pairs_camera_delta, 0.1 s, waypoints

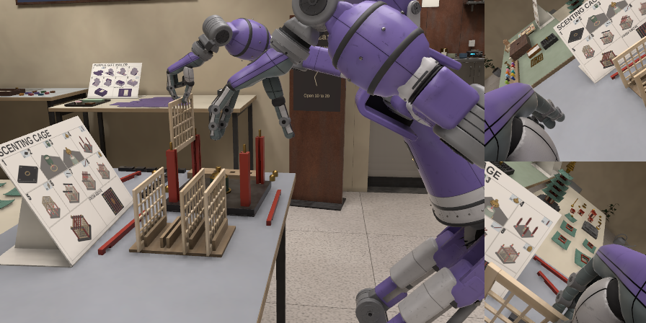R -181 -184 1424, -3 96 28, -99 -7 15, 3, tips 15 35 125, 24 54 126, 7 52 126, -10 42 61. L 19 -51 812, 2 97 25, 99 2 -17, 96, tips 15 12 123, 21 -106 124, 4 -106 125, -13 -107 122. Base. Camera 481, -2 -97 -25

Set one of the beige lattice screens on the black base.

R: position x=+1 y=+17 z=+8 rotation rx=+1.0 ry=+0.1 rz=-0.5 grip=-3 thumb thumb_x=+0 thumb_y=+5 thumb_z=-1 index index_x=+0 index_y=-2 index_z=-1 middle middle_x=+0 middle_y=-3 middle_z=-1 ring ring_x=+0 ring_y=+0 ring_z=+0 | L: position x=+0 y=+1 z=+0 | base forward=+0 left=+0 turn_left=+0.0
